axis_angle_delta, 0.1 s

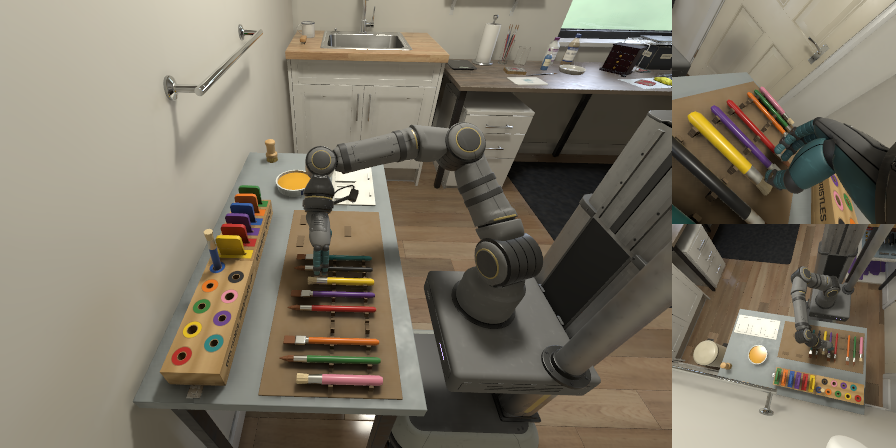R 458 18 67, 3 17 -99, 0 99 17, 23, tips 13 22 105, 20 57 105, 5 57 105. Base. Camera 424 461 577, 1 -75 -66, -100 -2 1

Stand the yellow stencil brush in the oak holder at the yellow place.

position: -0.3 0.0 -1.0; rotation: 0.10 0.99 0.04 1.8; gripper: 2.3; thumb: 0.0 -0.1 0.0; middle: 0.0 0.0 0.0
